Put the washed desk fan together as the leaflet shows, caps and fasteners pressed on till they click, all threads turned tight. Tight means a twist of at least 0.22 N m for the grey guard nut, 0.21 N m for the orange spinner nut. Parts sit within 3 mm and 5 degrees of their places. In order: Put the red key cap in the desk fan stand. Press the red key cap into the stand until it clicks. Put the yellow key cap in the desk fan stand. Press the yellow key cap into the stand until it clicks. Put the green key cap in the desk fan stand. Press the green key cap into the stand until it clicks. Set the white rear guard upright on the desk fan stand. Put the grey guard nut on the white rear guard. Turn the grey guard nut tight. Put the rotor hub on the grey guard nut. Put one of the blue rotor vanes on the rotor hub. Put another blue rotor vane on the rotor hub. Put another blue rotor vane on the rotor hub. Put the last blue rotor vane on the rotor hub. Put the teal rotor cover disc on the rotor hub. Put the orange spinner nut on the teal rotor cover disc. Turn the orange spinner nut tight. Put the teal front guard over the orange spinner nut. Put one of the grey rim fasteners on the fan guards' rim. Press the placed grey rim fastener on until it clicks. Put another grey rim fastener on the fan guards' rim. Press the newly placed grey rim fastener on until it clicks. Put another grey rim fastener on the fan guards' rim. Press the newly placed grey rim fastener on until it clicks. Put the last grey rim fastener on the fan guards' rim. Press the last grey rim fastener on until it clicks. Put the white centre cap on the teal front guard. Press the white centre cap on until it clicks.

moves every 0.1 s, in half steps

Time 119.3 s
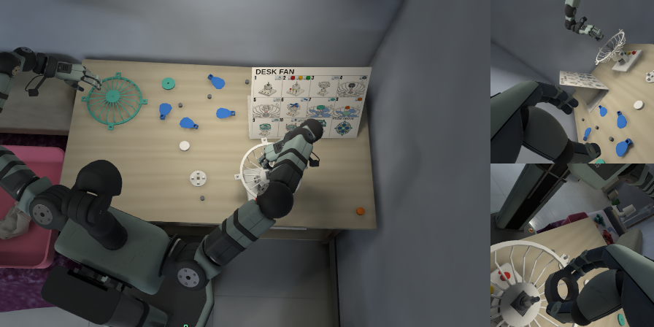C569 R544832383500600501403501477039t512513605i520564605m505565605r491535547e536761330 L396815436539592499408539501052t512493604i520428605m505428605r492466555e329790379

R504540490500502500500
R504542490
R501532494
R500524496
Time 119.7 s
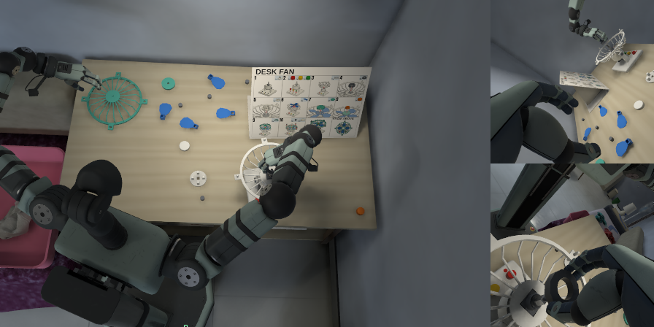C569 R544840382500600500402500478039t512513605i520564605m505565605r491535547e538764330 L396815436539592499408539501052t512493604i520428605m505428605r492466555e329790379

R499516497i499492499r500501500
R499510497
R499506497
hold
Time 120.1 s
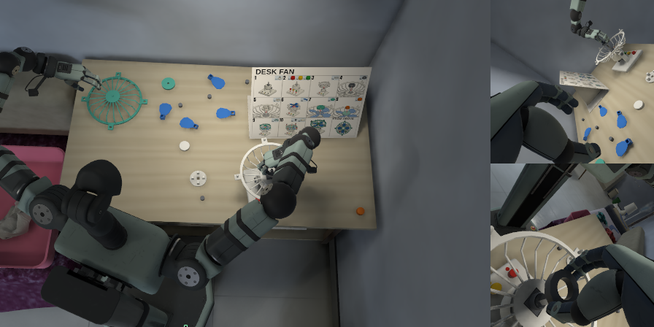C569 R544843382500600500402501478039t513513605i520564605m505565605r491536547e538765330 L396815436539592499408539501052t512493604i520428605m505428605r492466555e329790379

R501500498
hold
hold
R499490497500514500500
R499482497501528498500
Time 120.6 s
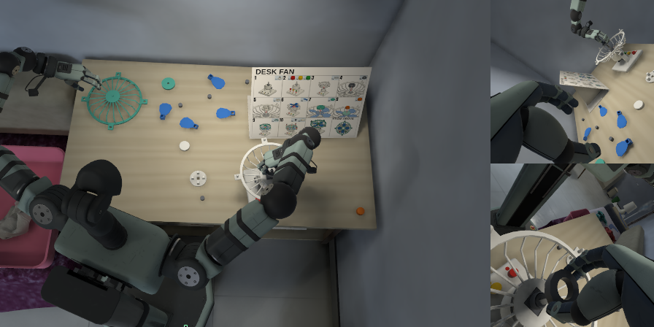C569 R544843382500600500402501479039t513513605i520564605m505565605r491536547e539765329 L396815436539592499408539501052t512493604i520428605m505428605r492466555e329790379

R500484496501532498500
R500492496500528500500
R500502496500524500500
R499508497500522500500
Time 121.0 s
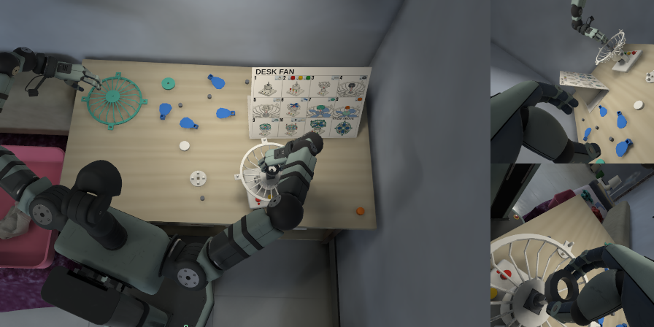C569 R544841382501600500400501503039t513513605i520564605m505565605r491536547e542765323 L396815436539592499408539501052t512493604i520428605m505428605r492466555e329790379

R499510497500518500500
R499508497500512500500
R499504497502506501500
R499504497502504501500
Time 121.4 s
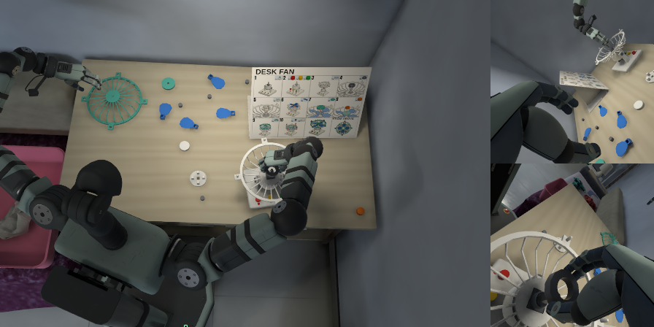C569 R544843382501600500401501513039t513513605i520564605m505565605r491536547e545766320 L396815436539592499408539501052t512493604i520428605m505428605r492466555e329790379

hold
hold
hold
R502514501
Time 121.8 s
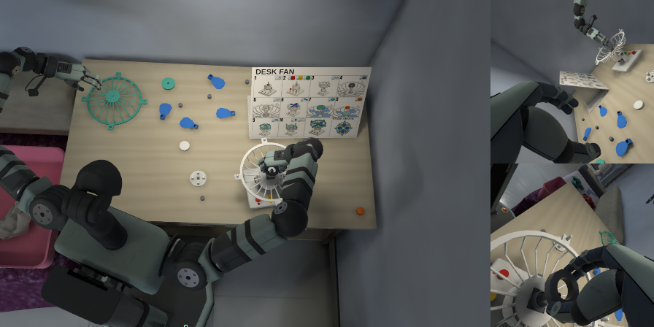C569 R544843382501600501401501514039t513513605i520564605m505565605r491536547e545767319 L396815436539592499408539501052t512493604i520428605m505428605r492466555e329790379

R501528506
R503534507503500499500
R503530507
R501526503
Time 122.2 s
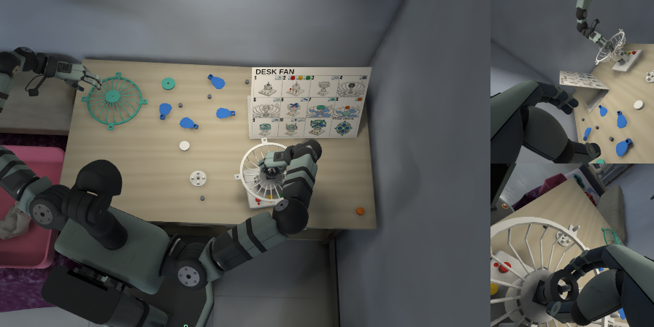C569 R545850384501600502401501514039t513513605i520564605m505565605r491536547e546770322 L396815436539592499408539501052t512493604i520428605m505428605r492466555e329790379

R498524499
R499522497
R499520497
R501516498
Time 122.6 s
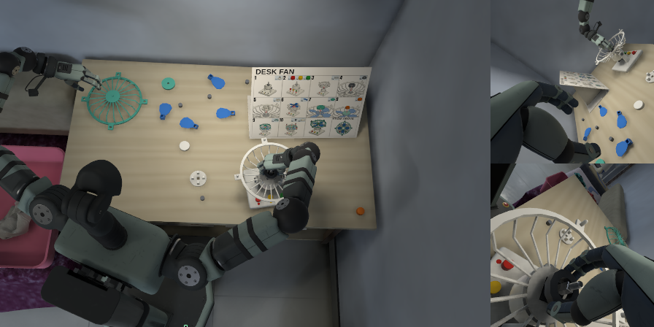C569 R545855384501600502401501514039t513513605i520564605m505565605r491536547e547773323 L396815436539592499408539501052t512493604i520428605m505428605r492466555e329790379

R499516497
R499512497
R499508497
hold
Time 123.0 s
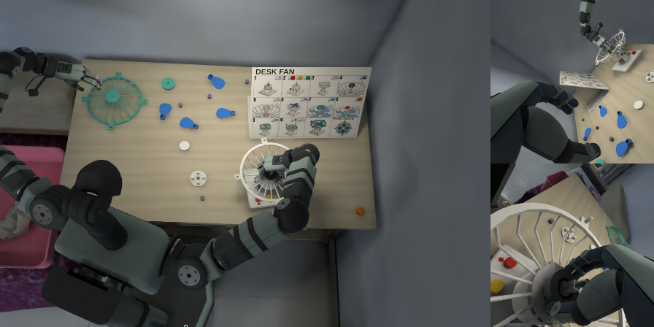C569 R545857384501600502401501514039t513513605i520564605m505565605r491536547e547774324 L396815436539592499408539501052t512493604i520428605m505428605r492466555e329790379

hold
hold
R499502497500524500500
R499502497500552500500e530518443
R499502497500580500500t502517497i499493499m499492498
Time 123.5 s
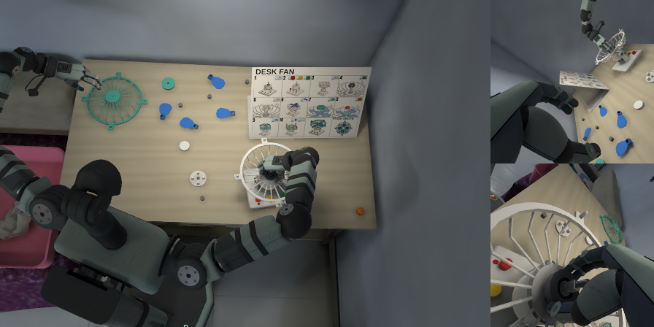C569 R545857384501600502405501531039t513512605i520564605m505564605r491536547e550775318 L396815436539592499408539501052t512493604i520428605m505428605r492466555e329790379

R500502500500598500500m499493498
R500502500500608500500t502516497
R500502500500610500500
R500502500500610500500
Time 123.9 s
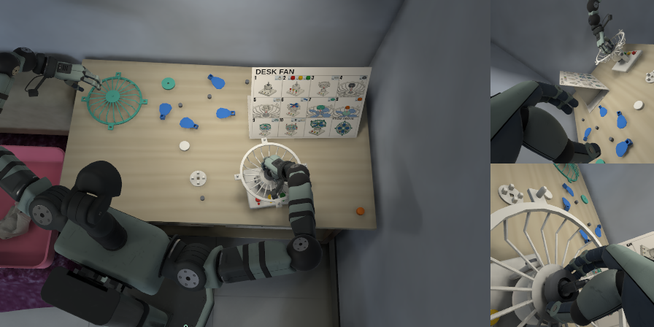C569 R545857384502600500451501587039t513512604i520564605m504564605r491536547e556780300 L396815436539592499408539501052t512493604i520428605m505428605r492466555e329790379

R500502500500610500500e504508479
R500502500501610498500
R501502498501606498500e486470550
R501502498501600498500
